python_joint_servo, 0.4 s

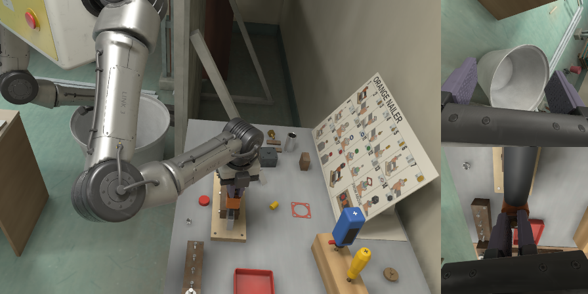R joints -54 30 33 129 44 -85 121, 124 -478 185, 0 0 -100, 83 -56 1, 12. L joints -23 -4 -14 91 -44 -97 2, 161 236 -13, -25 65 -72, 38 75 54, 94. Torso joints 534. Base. Camera -399 -819 891, 59 45 -67, 66 -75 8
right.servo_j([-0.938, 0.529, 0.582, 2.250, 0.764, -1.492, 2.118])
right.gripper.move(0.012)
left.servo_j([-0.405, -0.067, -0.236, 1.581, -0.768, -1.685, 0.029])
left.gripper.move(0.094)
torso.move(0.534)
base.move(0.000, 0.000, 0.000)

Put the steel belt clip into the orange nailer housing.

right.servo_j([-0.938, 0.528, 0.601, 2.267, 0.775, -1.514, 2.118])
right.gripper.move(0.021)
left.servo_j([-0.404, -0.067, -0.236, 1.580, -0.768, -1.684, 0.030])
